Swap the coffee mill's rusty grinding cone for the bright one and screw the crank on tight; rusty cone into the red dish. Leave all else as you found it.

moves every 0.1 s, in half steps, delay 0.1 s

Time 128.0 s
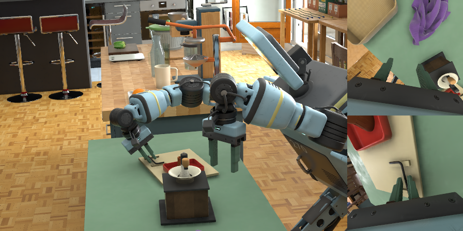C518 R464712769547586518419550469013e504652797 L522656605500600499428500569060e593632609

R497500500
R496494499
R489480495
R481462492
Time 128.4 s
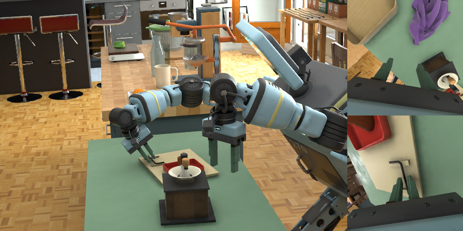C518 R464711768547586518419550469013e504652796 L522656605500600499428500569060e593632609

R481446492498500510540
R493434495493500524540e514438546
R506424499487500535539
R512422501484500540500
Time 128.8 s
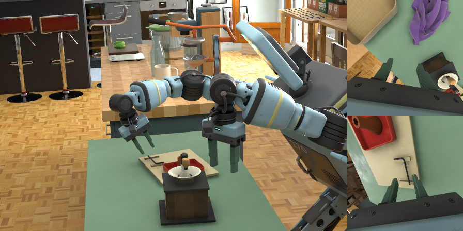C518 R461699767536592515414539467043e505646797 L522656605500600499428500569060e593632609

R513430499484500537500
R510446500487500530500
R506468499492500519500
hold
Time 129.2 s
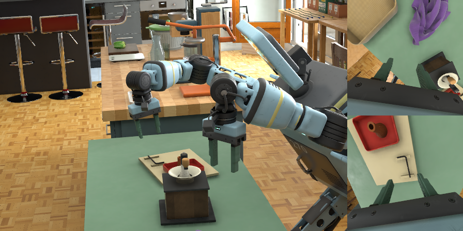C518 R463685767511599505407512465060e513635816 L522656605500600499428500569060e593632609

R500498500
hold
R500500500
hold
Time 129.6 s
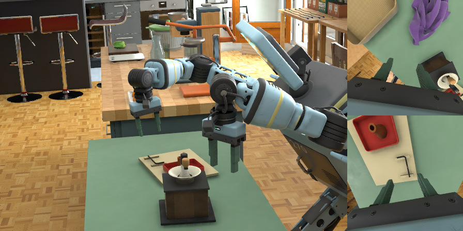C518 R463684767510599504407511464060e514634818 L522656605500600499428500569060e593632609

hold
hold
hold
hold
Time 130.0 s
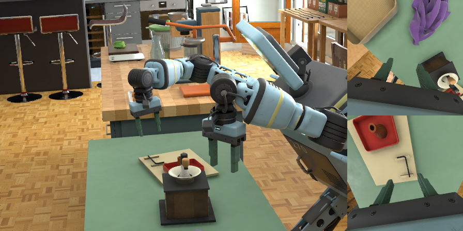C518 R463684767510599504407511464060e514634817 L522656605500600499428500569060e593632609

hold
hold
hold
hold
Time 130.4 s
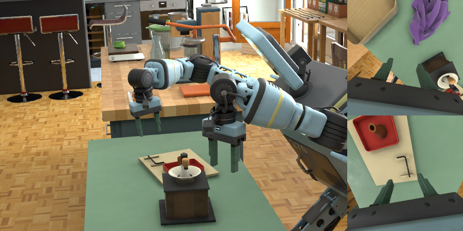C518 R463684767510599504407511464060e513634817 L522656605500600499428500569060e593632609

done
